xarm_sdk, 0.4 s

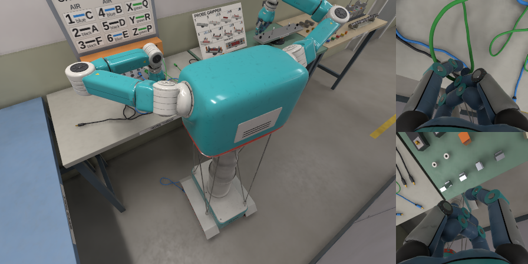R 400 -404 1118, 19 7 -98, -92 -33 -20, 0, tips 0 18 95, 15 0 123, 0 -16 67, -15 0 123. L 390 214 955, 19 -4 -98, 96 -18 20, 0, tips 0 -18 95, 7 0 123, 0 16 67, -7 0 123. Base. Camera -424 404 1597, 55 -29 -78, -45 -89 1
right.set_servo_cartesian([400.4, -404.4, 1117.7, -168.4, 0.1, -70.3])
right.set_gripper_position(0)
right.move_thumb(0.0, 18.1, 95.4)
right.move_index(15.4, 0.0, 123.0)
right.move_middle(0.0, -16.2, 66.8)
right.move_ring(-15.4, 0.0, 123.0)
left.set_servo_cartesian([390.2, 214.5, 955.3, 168.6, 0.1, 79.1])
left.set_gripper_position(0)
left.move_thumb(0.0, -18.1, 95.4)
left.move_index(7.0, 0.0, 123.4)
left.move_middle(0.0, 16.1, 66.7)
left.move_ring(-6.8, 0.0, 123.1)
base.move(0.0, 0.0, 0.0)

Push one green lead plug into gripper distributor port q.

right.move_thumb(0.0, 23.4, 84.5)
right.move_index(15.3, 0.0, 123.0)
right.move_middle(0.0, -16.0, 75.4)
right.move_ring(-15.3, 0.0, 123.0)
left.set_servo_cartesian([395.7, 206.2, 968.8, 168.2, 0.3, 55.3])
left.move_thumb(0.0, -23.8, 84.8)
left.move_index(6.9, 0.0, 123.4)
left.move_middle(0.0, 16.6, 75.9)
left.move_ring(-6.9, 0.0, 123.7)
